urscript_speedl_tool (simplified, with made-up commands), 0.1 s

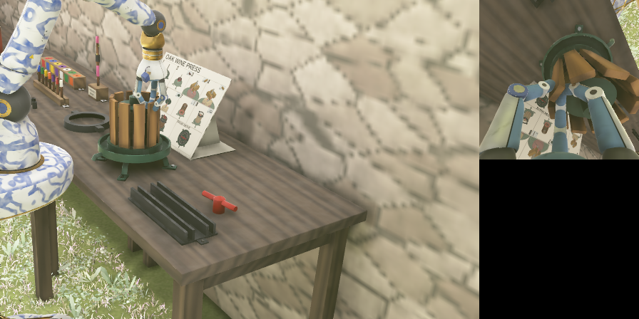R -227 550 1687, -1 100 2, -83 -2 56, 5, tips 0 -15 145, 5 7 142, -6 7 142. Base. Camera 764, 3 39 92, 100 -8 0

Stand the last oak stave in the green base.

speedl(in_tool([0.001, 0.000, 0.009, 0.00, 0.00, 0.00]), a=5)
rq_move(255)
set_thumb([0.000, -0.150, 0.090])
set_index([0.140, 0.100, 0.140])
set_middle([-0.140, 0.100, 0.140])
set_base([0.000, 0.000, 0.00])
